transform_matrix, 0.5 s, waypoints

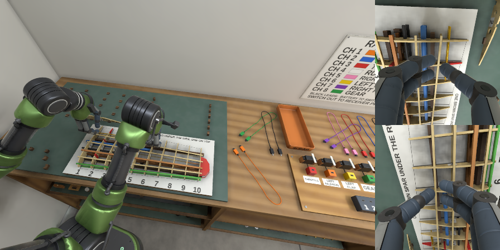R 526 -265 110, 0 1 -100, -98 -20 0, 6, tips 0 -12 145, 12 11 146, -12 11 146. L 492 -17 114, 0 1 -100, 99 14 0, 6, tips 0 12 145, 12 -11 146, -12 -11 146. Base. Camera 225 -468 650, 59 17 -79, 33 -94 4
right matrix: 0.197 -0.980 -0.005 0.526 -0.980 -0.197 0.009 -0.265 -0.010 0.003 -1.000 0.110; gripper: 0.006; thumb: 0.000 -0.012 0.145; index: 0.012 0.011 0.146; middle: -0.012 0.011 0.146
left matrix: -0.135 0.991 -0.001 0.492 0.991 0.135 0.012 -0.017 0.012 0.001 -1.000 0.114; gripper: 0.006; thumb: 0.000 0.012 0.145; index: 0.012 -0.011 0.146; middle: -0.012 -0.011 0.146
base: 0.000 0.000 0.000

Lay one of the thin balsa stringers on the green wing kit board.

right matrix: 0.188 -0.982 0.006 0.530 -0.982 -0.188 0.015 -0.263 -0.013 -0.008 -1.000 0.056
left matrix: -0.135 0.991 -0.001 0.495 0.991 0.135 0.013 -0.015 0.013 0.001 -1.000 0.059; gripper: 0.007; thumb: 0.000 0.012 0.146; index: 0.012 -0.012 0.147; middle: -0.012 -0.012 0.147
